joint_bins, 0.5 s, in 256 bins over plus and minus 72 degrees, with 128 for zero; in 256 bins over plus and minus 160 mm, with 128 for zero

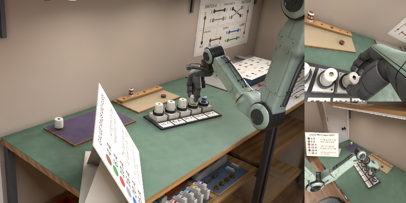R joints 27 2 117 -13 -84 18, 506 -250 86, -1 0 -100, 67 -74 0, 36, tips 20 28 148, 31 83 150, 8 83 149, -13 50 70. Torso joints 724. Base. Camera -130 1282 723, 45 -81 -38, -86 -51 8

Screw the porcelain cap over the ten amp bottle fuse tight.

149 133 122 180 124 51 78 128 129 128 128 129 128 128 128 128 128 127 132 128 128 128 128
